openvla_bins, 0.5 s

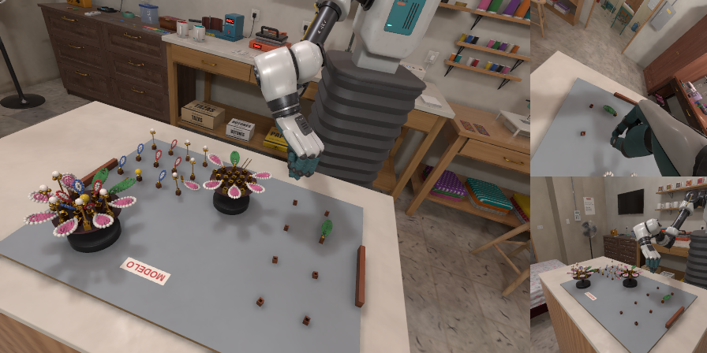R 70 -6 604, -20 78 59, 80 48 -37, 0, tips 15 40 125, 17 51 126, 6 44 72, -10 40 64, -21 39 57. Base. Camera 475, 16 -78 -60

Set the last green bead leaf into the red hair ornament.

145 151 130 124 123 121 0 128 121 129 127 136 130 128 128 128 127 128 128 128 128 128 128 128 128
